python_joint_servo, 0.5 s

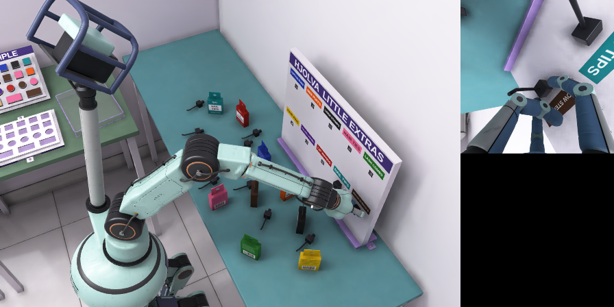R joints 29 28 80 40 34 -56, 632 -268 984, 62 0 -79, 79 1 62, 41, tips 0 28 102, 25 14 147, -25 14 147. Torso joints 185. Base. Camera -35 -839 2231, 26 59 -76, 91 -42 -2
arm.servo_j([0.510, 0.483, 1.395, 0.704, 0.600, -0.975])
arm.gripper.move(0.041)
arm.move_thumb(0.000, 0.028, 0.102)
arm.move_index(0.025, 0.014, 0.147)
arm.move_middle(-0.025, 0.014, 0.147)
torso.move(0.185)
base.move(0.000, 0.000, 0.000)

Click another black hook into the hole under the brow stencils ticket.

arm.servo_j([0.521, 0.472, 1.409, 0.723, 0.615, -0.991])
arm.move_thumb(0.000, 0.028, 0.101)
